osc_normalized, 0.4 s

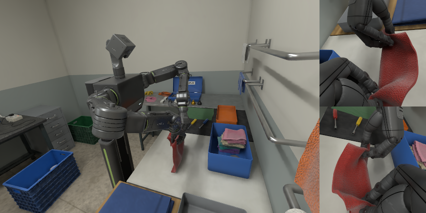R 392 -70 962, -32 0 -95, 47 87 -16, 3, tips 14 28 106, 21 41 105, 4 45 106, -11 39 103, -23 40 92. L 390 42 961, -33 0 -94, -63 74 22, 1, tips 12 -33 104, 18 -46 105, 3 -46 106, -11 -40 103, -23 -42 92. Base. Camera 618 -715 1447, -38 84 -38, 92 38 -9

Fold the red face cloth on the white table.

[0.162, 0.002, -0.132, -0.001, -0.122, 0.000, 1.00, 0.000, 0.000, 0.000, 0.000, 0.000, 0.000, 0.000, 0.000, 0.000, 0.000, 0.000, 0.000, 0.000, 0.000, 0.000, 0.160, -0.001, -0.133, 0.001, -0.123, -0.002, 1.00, 0.000, 0.000, 0.000, 0.000, 0.000, 0.000, 0.000, 0.000, 0.000, 0.000, 0.000, 0.000, 0.000, 0.000, 0.000, 0.000, 0.000, 0.000]
